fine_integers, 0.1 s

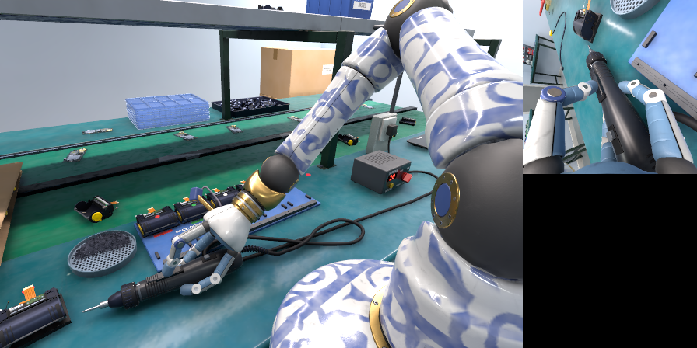R 397 162 26, 5 83 -55, -2 -55 -83, 33, tips 0 -28 145, 19 12 149, -21 8 149. Base. Camera 41 283 399, 69 -57 -44, -63 -78 3
39680,16151,2579,-21573,511,-393,3266,0,-2762,14477,1934,1173,14865,-2118,832,14851,0,0,0

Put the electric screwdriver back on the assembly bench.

39612,16209,2444,-21702,553,-381,1805,0,-647,13575,-2068,-724,11869,1871,-865,11869,12,-3,-1
